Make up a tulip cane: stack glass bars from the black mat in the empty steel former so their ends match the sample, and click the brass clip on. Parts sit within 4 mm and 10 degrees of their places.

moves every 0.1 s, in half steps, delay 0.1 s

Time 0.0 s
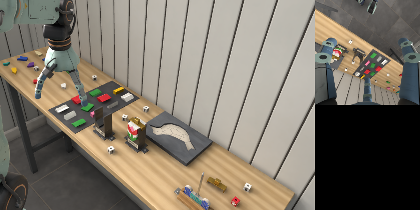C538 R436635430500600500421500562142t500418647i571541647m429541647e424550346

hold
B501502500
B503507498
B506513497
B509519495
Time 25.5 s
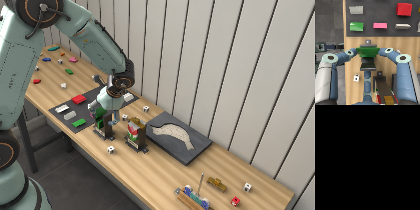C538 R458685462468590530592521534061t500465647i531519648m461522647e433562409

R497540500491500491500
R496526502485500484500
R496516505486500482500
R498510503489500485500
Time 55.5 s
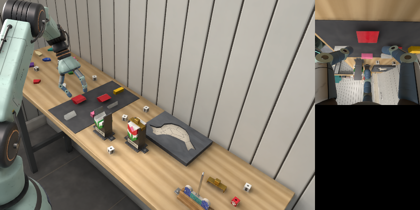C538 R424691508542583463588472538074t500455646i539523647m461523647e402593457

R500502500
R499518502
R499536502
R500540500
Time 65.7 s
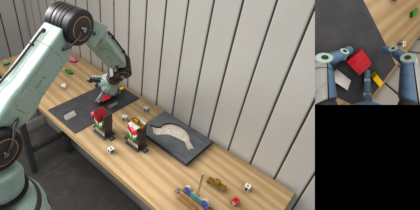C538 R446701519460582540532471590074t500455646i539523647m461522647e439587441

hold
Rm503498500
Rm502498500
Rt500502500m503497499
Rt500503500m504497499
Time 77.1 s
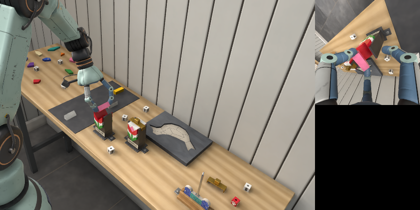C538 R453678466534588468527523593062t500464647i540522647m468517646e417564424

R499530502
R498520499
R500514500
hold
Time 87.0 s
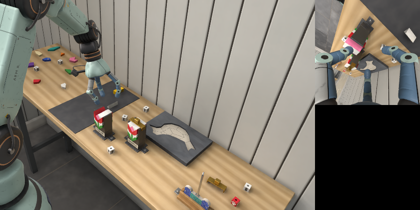C538 R458673477530592474558504581074t500455646i539523646m461522647e419565425

R511528557508532486500
R511534560508530486500
R511538560506532485500
R509540556506532485500
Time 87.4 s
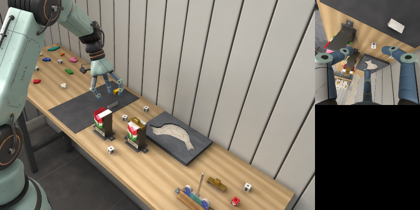C538 R461679490533590471576493565074t500455646i539522646m461522647e421574438

R508540550509530484500
R507538542508530486500
R504534532507526487500
R502528521505520489500
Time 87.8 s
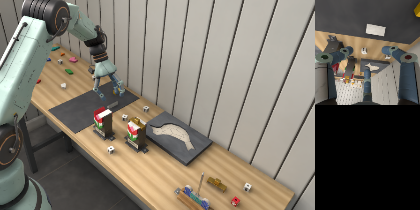C538 R463688501535587466589480542074t500455646i539522646m461522647e422589451

R500516510505514494500
R500508503502508497500
R500502500
hold
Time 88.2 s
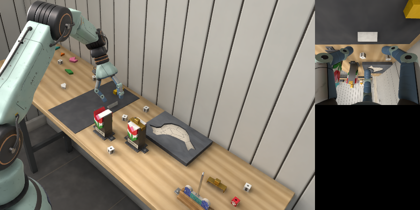C538 R463691503536586465591475533074t500455646i539522646m461522647e422592453

hold
R500518500
R500536500
R500542500
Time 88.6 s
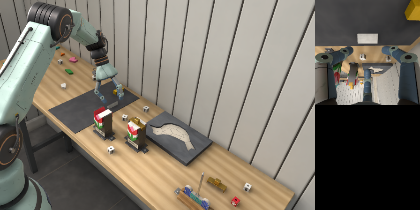C538 R463695503536586465591475533074t500455646i539522646m461522647e423594454

R500536500
R498524499
R498514499
hold
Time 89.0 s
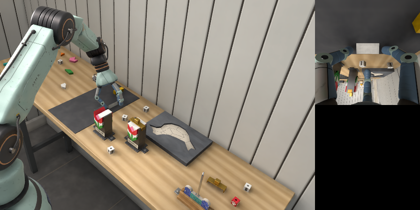C538 R463701503536586465591475533074t500455646i539522646m461522647e423596456

hold
R500502500
hold
Rt500510500i492495500
Rt500514500i488492500
hold
Rt500507500
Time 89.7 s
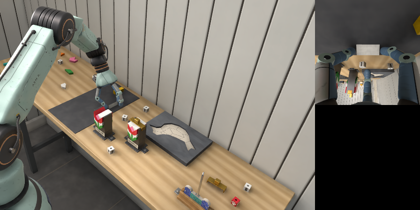C538 R463701503536586465591475533062t500465647i532519647m461522647e423597456

Ri495495499
hold
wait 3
Ri496494499
hold
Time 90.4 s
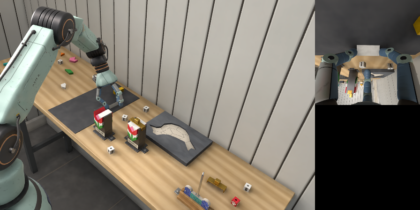C538 R463701503536586465591475533061t500466647i531520647m461522647e423597456

hold
R501482498503500502500
R501462496506500505500
R501446478512500514500
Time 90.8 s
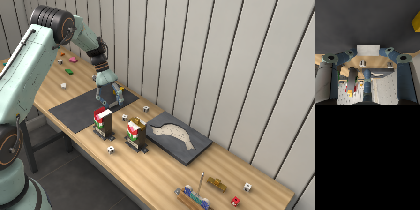C538 R463697503535588467591476533061t500466647i531519647m461522647e423593454

R500440458518500520500
R502436442521498525500
R499438433523498526500
R497444426523500526500
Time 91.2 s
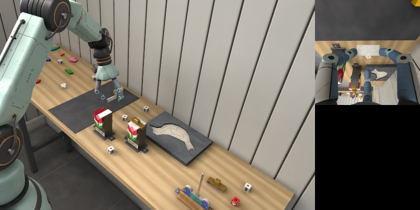C538 R462685492520596482594487531061t500466647i531519647m461522647e425574436

R496448420523500529500
R497456419523500529500
R497462422523498526500
R496472423523498526500
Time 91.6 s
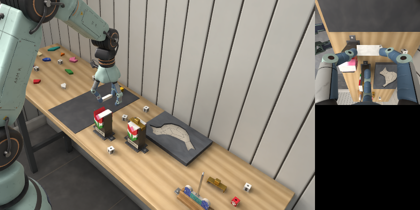C538 R461676478502600498595499531061t500466647i531519647m461522647e424563420

R495480428522498528500
R497494439520498527500
R498508452520500524500
R498518469514500518500
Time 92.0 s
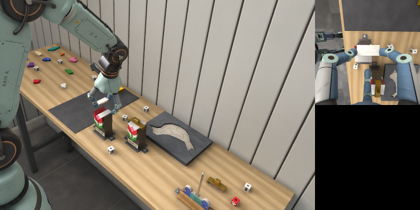C538 R459673463481597517594513533061t500466647i531519647m461522647e423557404

R499520484511498513500
R499516494
R501506498500500503500
hold
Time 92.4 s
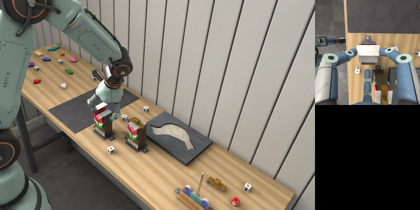C538 R459676461475594522592517534061t500466647i531519647m461522647e426557405

hold
R500516500
R500532500
R500530503502502501500
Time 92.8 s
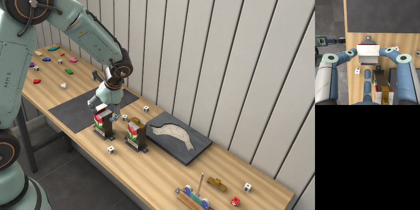C538 R459679461475594522592517534061t500466647i531519647m461522647e428559406

R500518503
hold
hold
hold
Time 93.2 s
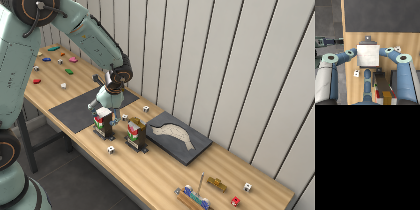C538 R459681461474594523593517533061t500466647i531519647m461522647e429559407

Rt500503499i497496499
Rt500501500i499499500
Rt500499500i501501500m499501500
Rt500497500i503502500m497502500
Rt500495500i505502500m495503500
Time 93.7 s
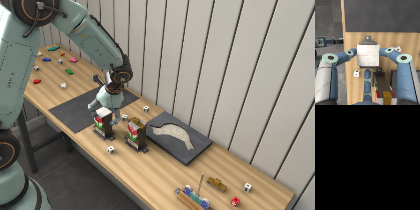C538 R459681461474594523593517533063t500465647i532520648m461523647e429559407

R500500500t500488499i508503499m495503500
Rt500491499i506502499m499500500
Rt500495499i503501499m503498500
Rm504497500
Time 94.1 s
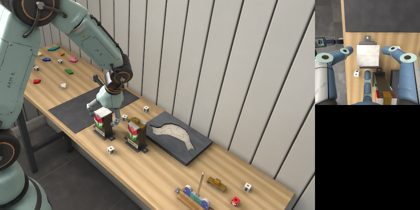C538 R459682461474594523593517533077t500454646i539523647m458524647e429559407

Rt500501500
R500496500t500506500i495497500m505497500
R500480500t500512500i490494500m511494500
R500462500t500512500i490494500
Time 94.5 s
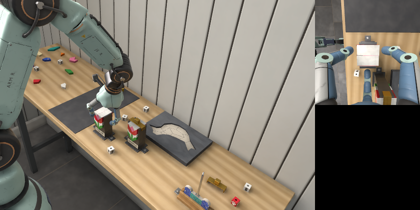C538 R459681461474594523593517533070t500457646i537522647m462522647e429559407

R500452500t500512500i490494500m511494500
R501446498t500504499i495497499m505497499
R507440497t500517494i479488491m521488491
R516436492t500502500i497498500m503498500
